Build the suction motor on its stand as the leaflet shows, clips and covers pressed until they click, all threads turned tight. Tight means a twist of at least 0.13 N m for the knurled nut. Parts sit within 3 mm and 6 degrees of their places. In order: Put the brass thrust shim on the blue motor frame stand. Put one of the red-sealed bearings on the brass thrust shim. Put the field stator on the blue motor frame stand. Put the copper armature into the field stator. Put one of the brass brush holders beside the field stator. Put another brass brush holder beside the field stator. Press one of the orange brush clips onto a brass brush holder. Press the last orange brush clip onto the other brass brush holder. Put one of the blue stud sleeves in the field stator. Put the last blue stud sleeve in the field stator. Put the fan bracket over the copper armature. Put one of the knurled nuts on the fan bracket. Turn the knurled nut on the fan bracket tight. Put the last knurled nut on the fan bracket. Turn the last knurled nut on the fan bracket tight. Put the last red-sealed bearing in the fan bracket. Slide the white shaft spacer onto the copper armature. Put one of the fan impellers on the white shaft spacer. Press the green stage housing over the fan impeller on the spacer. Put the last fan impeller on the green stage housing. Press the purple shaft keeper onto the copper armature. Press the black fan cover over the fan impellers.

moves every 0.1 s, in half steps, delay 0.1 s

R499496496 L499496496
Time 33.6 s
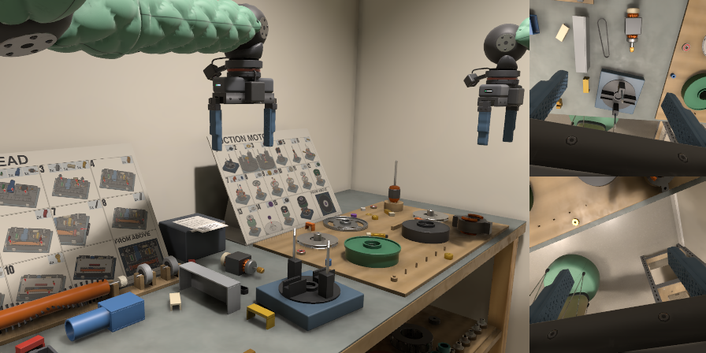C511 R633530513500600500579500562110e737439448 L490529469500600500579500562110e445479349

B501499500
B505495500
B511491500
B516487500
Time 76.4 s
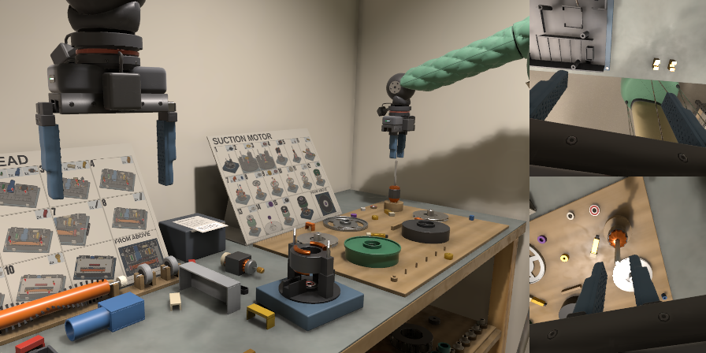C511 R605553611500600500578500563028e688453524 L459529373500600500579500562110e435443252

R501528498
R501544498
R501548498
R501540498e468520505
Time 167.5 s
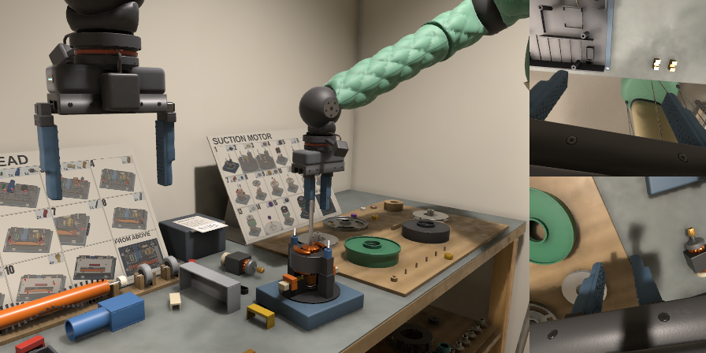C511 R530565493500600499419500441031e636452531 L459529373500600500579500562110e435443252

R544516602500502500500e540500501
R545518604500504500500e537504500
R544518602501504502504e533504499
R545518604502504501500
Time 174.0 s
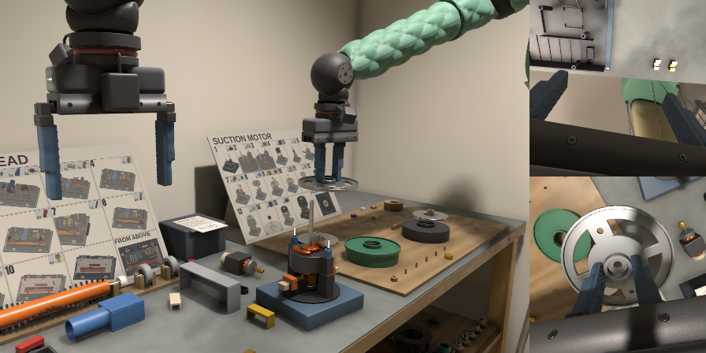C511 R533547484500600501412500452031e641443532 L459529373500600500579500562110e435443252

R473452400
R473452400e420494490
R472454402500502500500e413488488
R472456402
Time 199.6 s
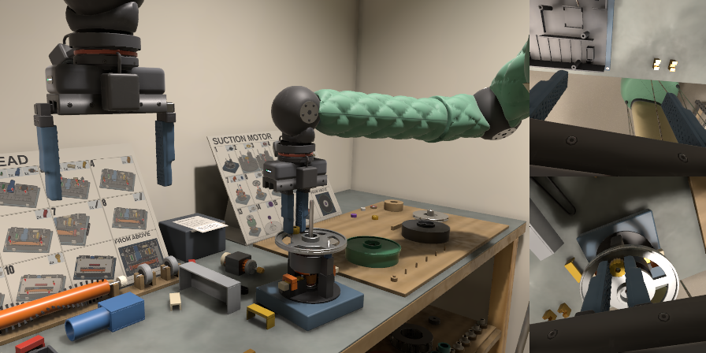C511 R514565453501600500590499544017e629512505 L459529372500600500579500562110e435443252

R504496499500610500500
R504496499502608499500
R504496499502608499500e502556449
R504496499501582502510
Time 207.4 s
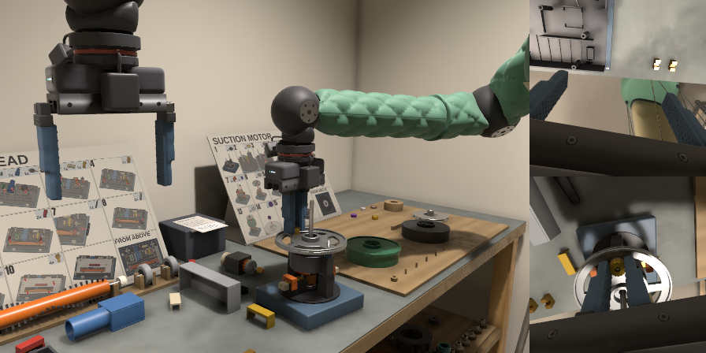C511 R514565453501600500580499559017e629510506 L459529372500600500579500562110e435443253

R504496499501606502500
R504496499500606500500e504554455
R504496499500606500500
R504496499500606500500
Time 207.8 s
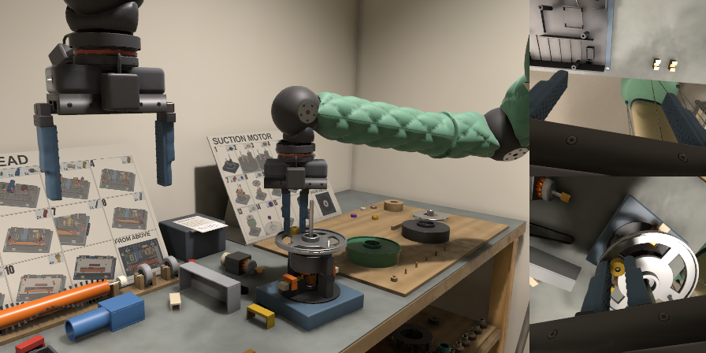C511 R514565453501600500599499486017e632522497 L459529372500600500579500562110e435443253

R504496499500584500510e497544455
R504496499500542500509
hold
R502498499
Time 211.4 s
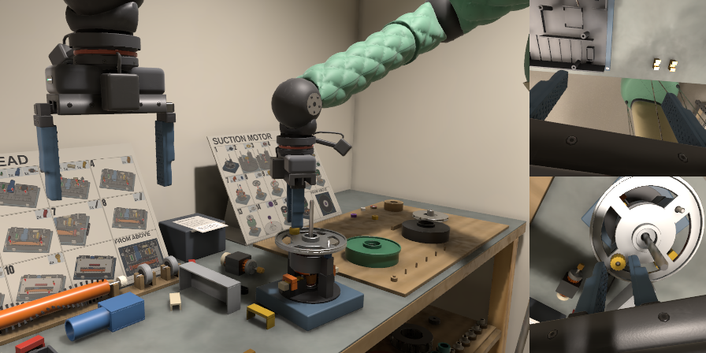C511 R514562453501600500516500401026e606457524 L459529373500600500579500562110e435443253

R502498499
hold
hold
R501498498
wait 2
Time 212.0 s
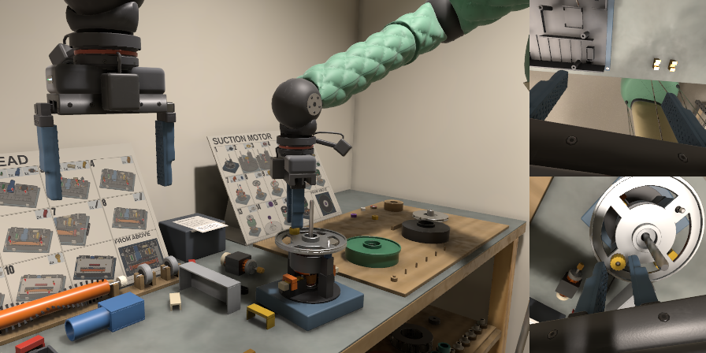C511 R514562453501600500516500401026e606457524 L459529373500600500579500562110e435443252

hold
R502506499
R502514499
R504514499
R504508499
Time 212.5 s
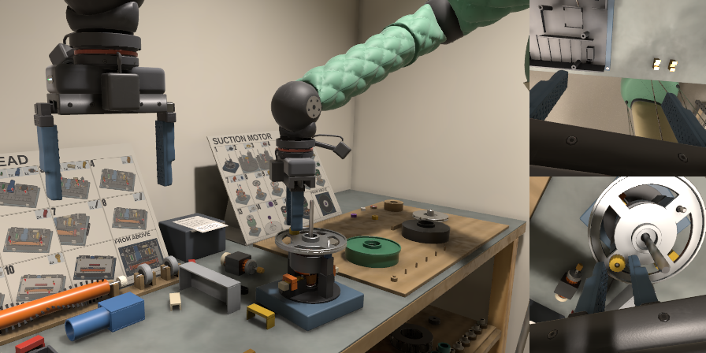C511 R514563453501600500516500401026e606459524 L459529373500600500579500562110e435443253

R504504499
hold
hold
R502496499500500500474
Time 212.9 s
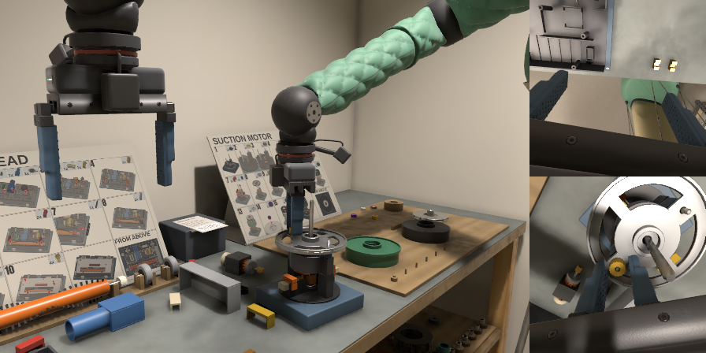C511 R514565453501600500516500401026e606459523 L459529373500600500579500562110e435443253

hold
hold
R504498499
R504498499500508500500
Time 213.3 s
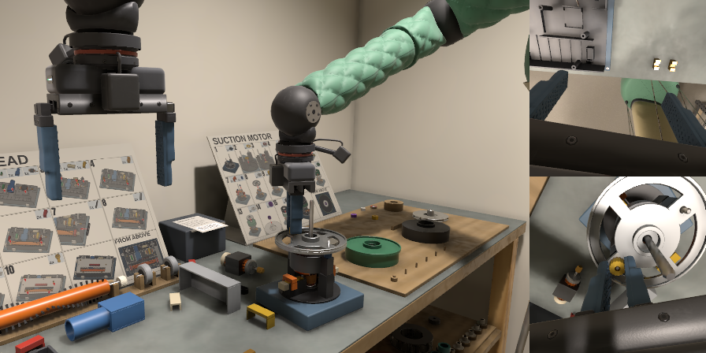C511 R514565453501600500516500401017e606459523 L459529373500600500579500562110e435443253

R504498499500544500500
R504498499500582500500e509532495
R504498499500604500500
R504498499502610499500
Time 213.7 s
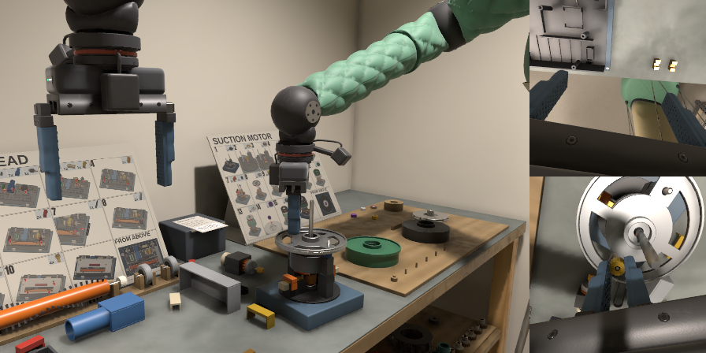C511 R514565453501600500477500403017e608462523 L459529373500600500579500562110e435443253

R504498499502608499500
R503498497500608500500
R503498497501608502500e516546489
R503498497501610502500
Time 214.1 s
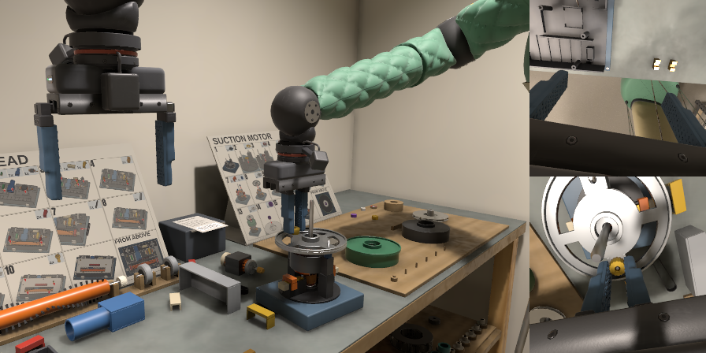C511 R514565453501600500415501448017e613472522 L459529373500600500579500562110e435443252

R503498497500608500500
R501498498500608500500
R501498498500610500500
R501498498500610500500e511548482
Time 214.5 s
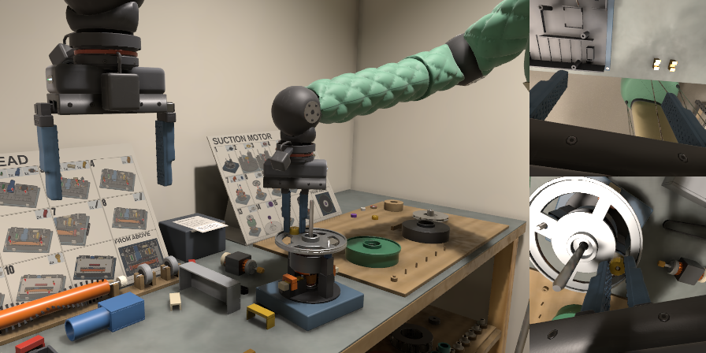C511 R514565453501600500403501524017e617482520 L459529373500600500579500562110e435443252

R501498498500608500500
R501498498501608502500
R501498498501608502500
R501498498501608502500e512550476
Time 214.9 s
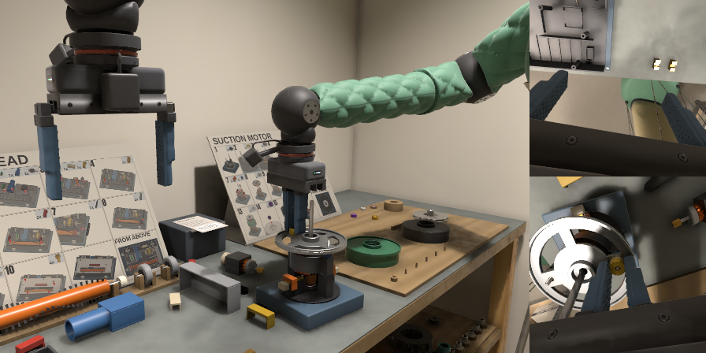C511 R514565453501600500448500585017e622492516 L459529373500600500579500562110e435443252

R499498498501610502500
R499498498501610502500
R499498498501610502500
R500498500501608502500e509552466
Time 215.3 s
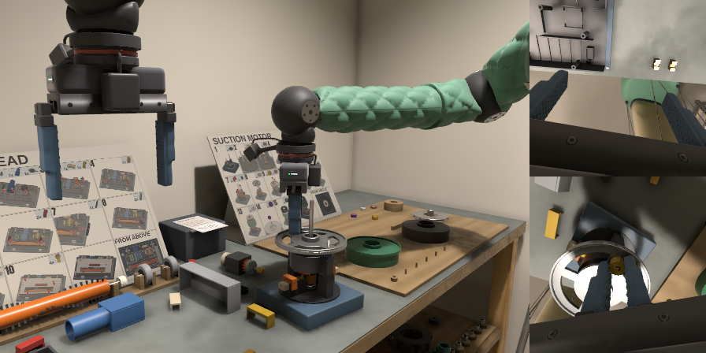C511 R514565453501600500524499597017e626503511 L459529373500600500579500562110e435443252

R500498500501608502500
R500498500501610502500
R500498500501610502500
R500498500502610501500e506556457
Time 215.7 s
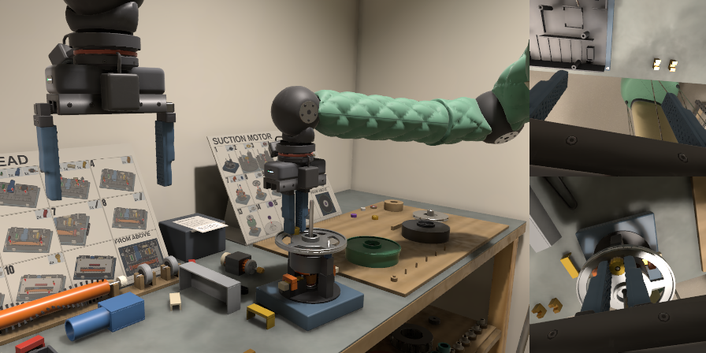C511 R514565453501600500585499552017e629514504 L459529372500600500579500562110e435443253

R500498500502610501500
R502498499501608502500
R502496499501606502500e503556445
R502496499501600502510
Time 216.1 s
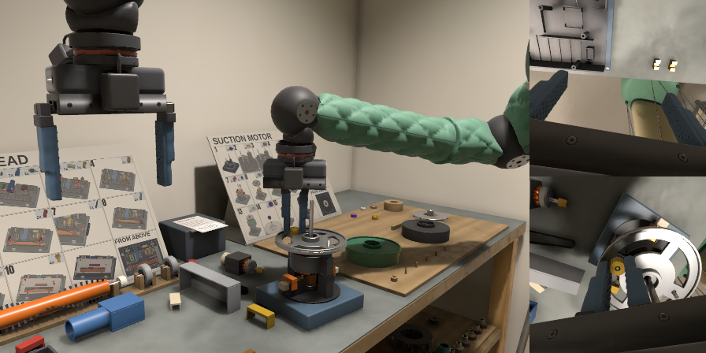C511 R514565453501600500597499476017e632526494 L459529373500600500579500562110e435443253

R502496499501564502509
R502498499500526500500
hold
R502496501500498500500
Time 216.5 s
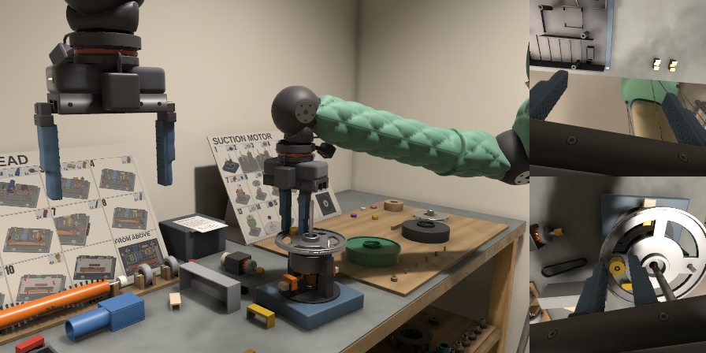C511 R514565453501600500581499441026e633533486 L459529372500600500579500562110e435443253

R502484501500484500500
R502474499500464500500e486472529
R502480499501432502500e484454546
R504490499498404501500e483442555
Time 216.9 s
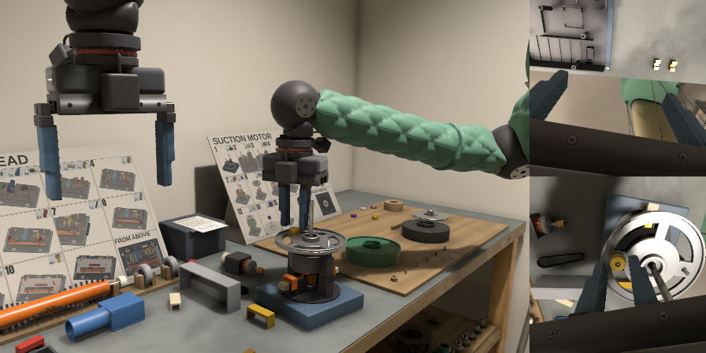C511 R514562453501600500590499457026e632531489 L459529373500600500579500562110e435443253

R504496501498390499500e482440553
R502496501498386501500
R502498499498388501500
R504498499500386500500e478438546
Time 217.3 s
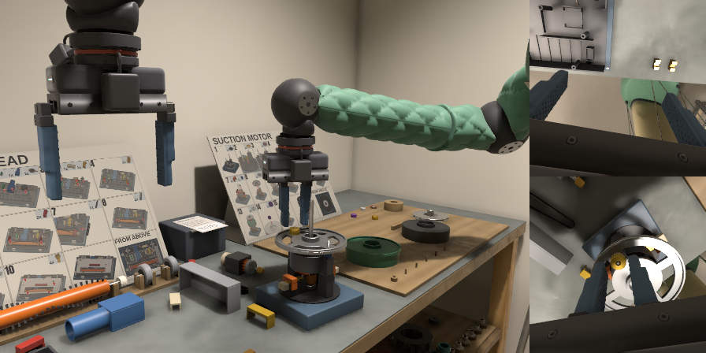C511 R514562453501600500594499534026e630519500 L459529373500600500579500562110e435443253

R502496499500388500500
R502496501498386501500
R504496499498388499500
R504496499498386501500e473442531
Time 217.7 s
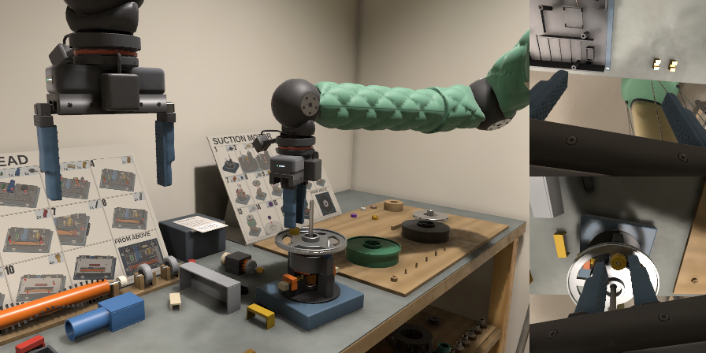C511 R514562453501600500540500592026e627507508 L459529373500600500579500562110e435443253

R502496499498386501500
R502496501500386500500
R502496499500386500500
R502496499499388498500
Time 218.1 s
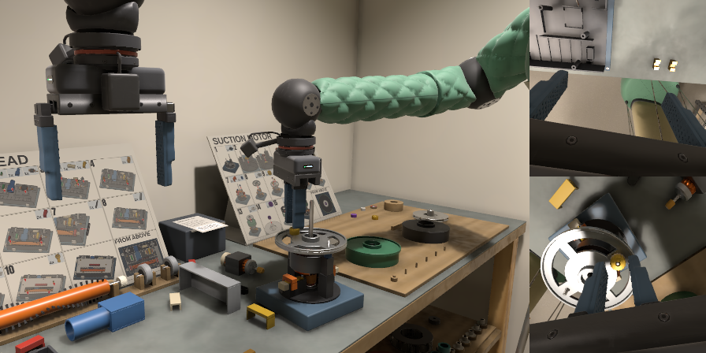C511 R514562453500600501459500591026e623495515 L459529373500600500579500562110e435443253

R504496499498388499500e470446519
R504498499498388501500
R502496501498386501500
R502496499500386500500
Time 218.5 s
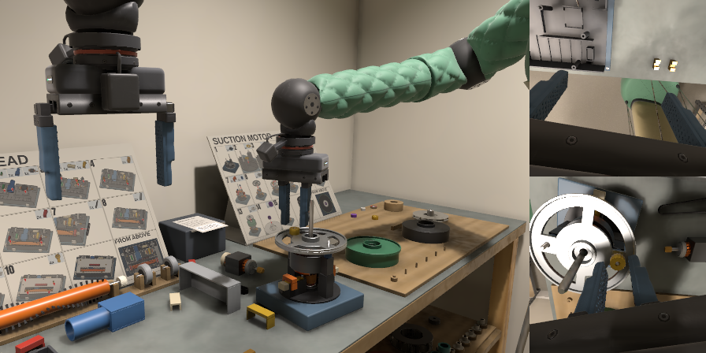C511 R514562453501600500405501532026e619484519 L459529373500600500579500562110e435443253

R502496499500388500500
R504498499498388501500e472452510
R504498499498386501500
R504496499498386501500
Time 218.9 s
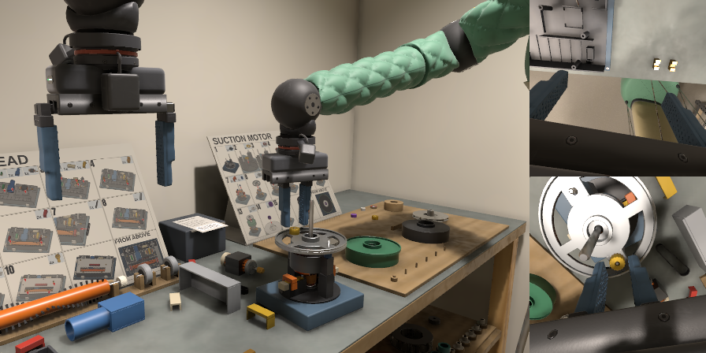C511 R514562453501600500412501452026e614474522 L459529373500600500579500562110e435443253

R504496499500388500500
R502496501500390500500
R502496499500386500500e468452503
R502498499498396501500
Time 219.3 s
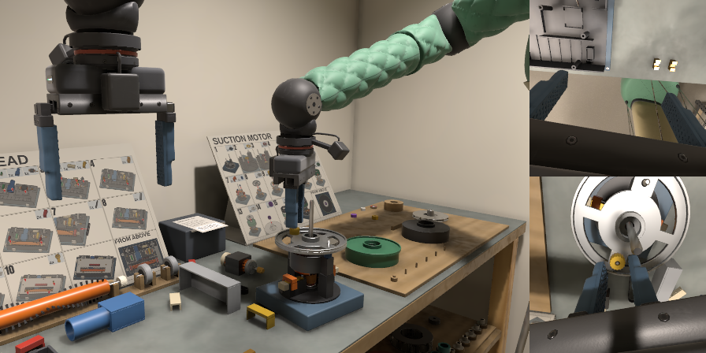C511 R514562453501600500474501403026e610464523 L459529373500600500579500562110e435443253

R502496499498432501500
R504498501500474500500
hold
hold
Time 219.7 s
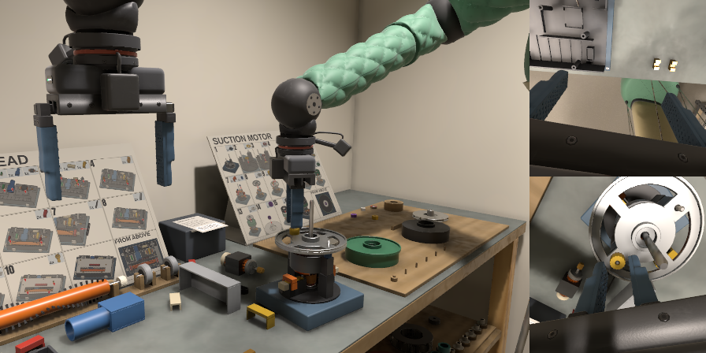C511 R514562453501600500515500401026e607458524 L459529373500600500579500562110e435443253

hold
hold
R502506499
R504514499
R504514499
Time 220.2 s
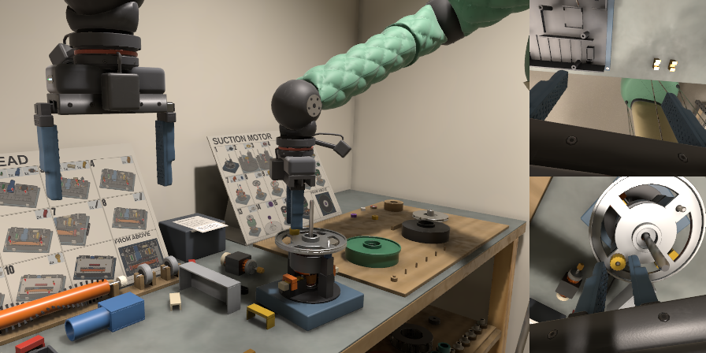C511 R514563453501600500515500401026e607459524 L459529373500600500579500562110e435443253

R504508499
R504504499
hold
hold
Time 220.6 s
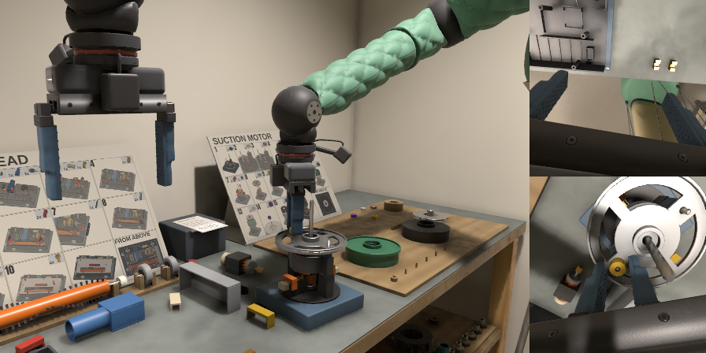C511 R514565453501600500515500401026e606460523 L459529373500600500579500562110e435443253

R502496499500500500474
hold
hold
hold
R504498499500508500500
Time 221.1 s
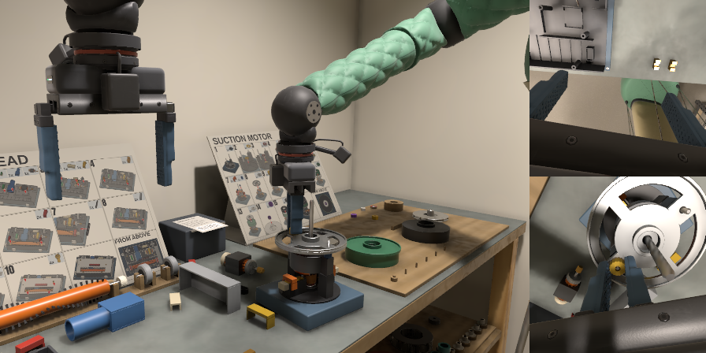C511 R514565453501600500515500401018e606460523 L459529373500600500579500562110e435443253

R504498499500546500500
R504498499500586500500
R504498499500606500500
R504498499500610500500e514544492
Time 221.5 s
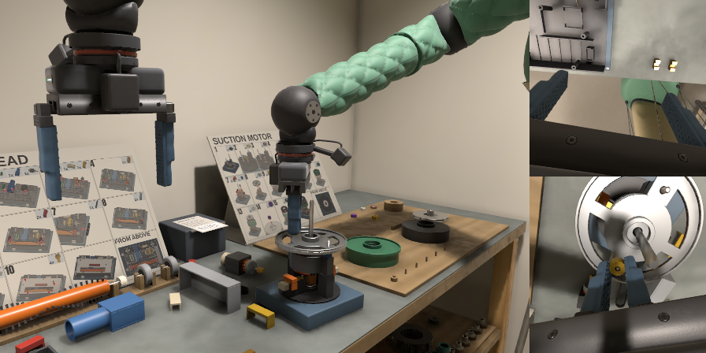C511 R514565453501600500475500403018e609464523 L459529373500600500579500562110e435443253

R504498499500612500500
R504498499502610499500
R502498499502610499500
R502498499500610500500
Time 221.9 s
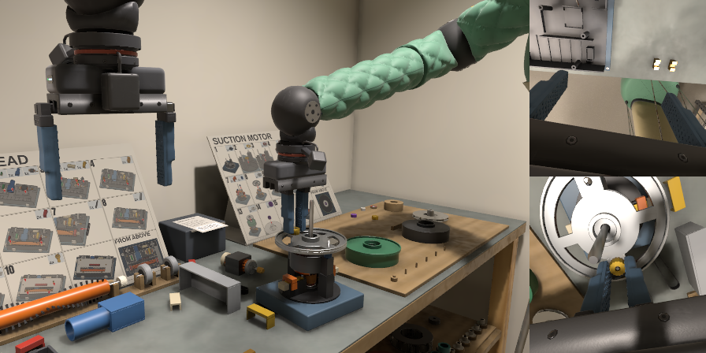C511 R514565453501600500412501452018e613473522 L459529373500600500579500562110e435443252

R502498499501612502500
R502498499502610501500e512548484
R502498499500612500500
R501498498500612500500
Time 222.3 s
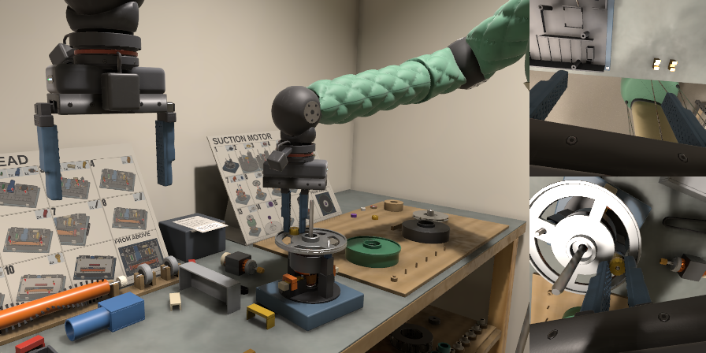C511 R514565453501600501405501530018e618484519 L459529372500600500579500562110e435443252

R502498499500612500500
R502498499501612502500e514550477
R502498499501612502500
R502498499502610501500
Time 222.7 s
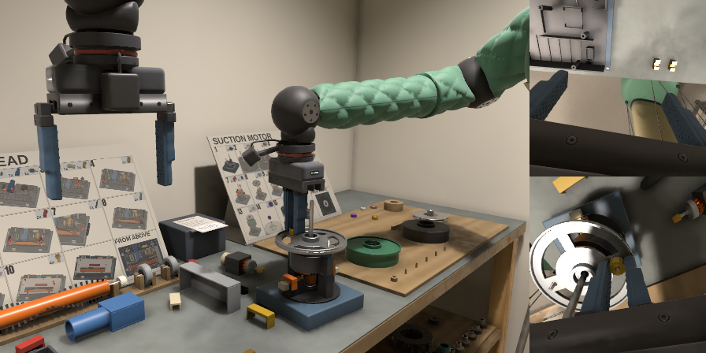C511 R514565453501600500456500590017e623495515 L459529373500600500579500562110e435443252

R502498499502610499500
R502498499500610500500e510552470
R502498499501614502500
R502498499501614502500
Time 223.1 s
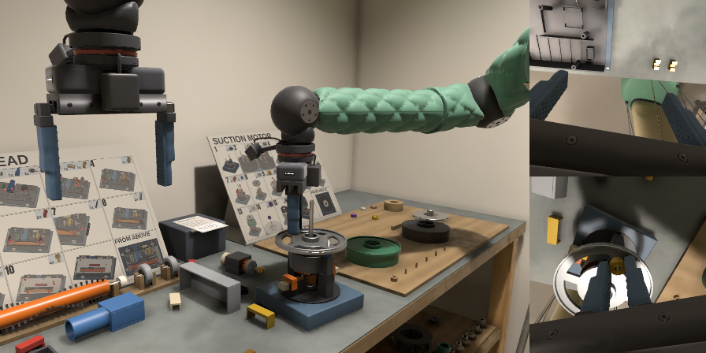C511 R514565453501600500534500594018e627505509 L459529372500600500579500562110e435443253

R502498499500610500500e507556460
R504498499500614500500
R504498499502612501500
R503498497502606501500e505554453
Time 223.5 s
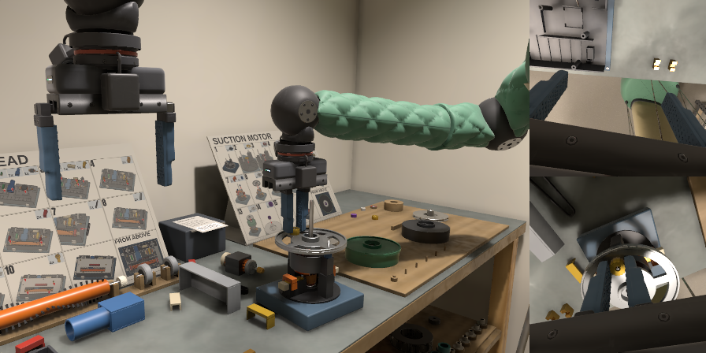C511 R514565453501600500592499540018e630517501 L459529373500600500579500562110e435443253

R502500499500566500500
R502500499500528500500
hold
hold
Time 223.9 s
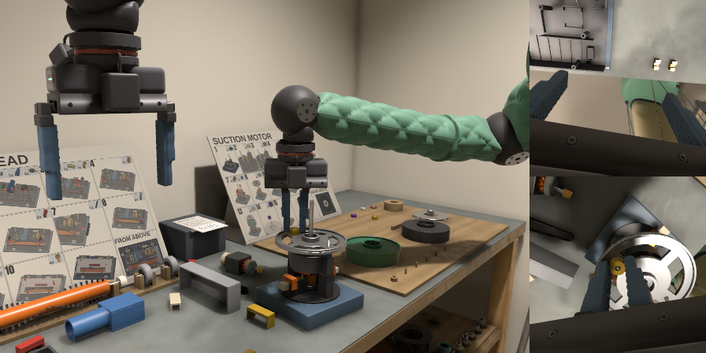C511 R514565453501600500600499501018e632525495 L459529372500600500579500562110e435443253

R502500499500532500500
R502500499501564502500
R503500497501578502500
R503500497501576502500e498540457
